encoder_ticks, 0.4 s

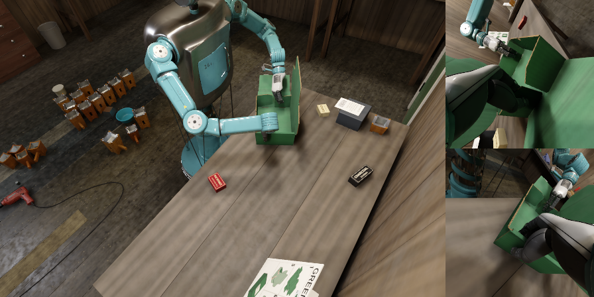R joints 62 21 -59 70 87 -85 -78, 485 -92 847, 3 -5 -100, -44 90 -5, 16, tips 15 35 123, 21 65 125, 4 67 124. L joints 21 49 -39 124 45 -49 -23, 420 153 849, 34 0 -94, -36 92 -14, 0, tips 15 -36 124, 21 -49 125, 4 -48 125. Torso joints 310. Base. Camera 876 -799 1804, -43 45 -79, 79 60 -9
2748,2290,1376,2847,3036,1083,1159,16,15,35,123,21,65,125,4,67,124,2284,2611,1601,3457,2558,1494,1790,0,15,-36,124,21,-49,125,4,-48,125,310,0,0,2048

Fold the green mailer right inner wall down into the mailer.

2733,2290,1415,2799,3099,1073,1095,0,17,58,113,20,45,118,5,57,121,2285,2610,1599,3451,2563,1499,1785,0,17,-54,117,19,-34,119,5,-43,122,310,0,0,2048
